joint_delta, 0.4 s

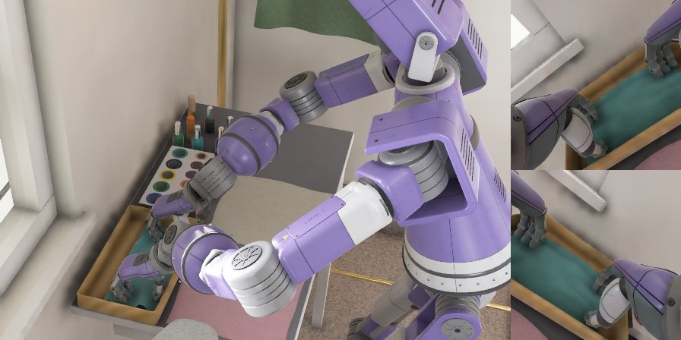R joints 72 11 -86 76 20 -67 78, 530 38 21, 0 0 -100, 100 0 0, 42, tips 15 19 124, 21 75 125, 4 76 125, -12 76 122. L joints 78 47 -96 91 28 -46 74, 530 210 21, 0 0 -100, -100 0 0, 43, tips 15 -19 125, 21 -77 126, 4 -76 125, -13 -76 122. Torso joints 495. Base. Camera 66 1254 1281, 17 -76 -63, -97 -25 4

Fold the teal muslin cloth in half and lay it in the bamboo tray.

R501493501480502511493526t500486500i500509500m500516501r500507500 L501492500481507509492526t501514499i501491499m500485500r500493500 B500500500
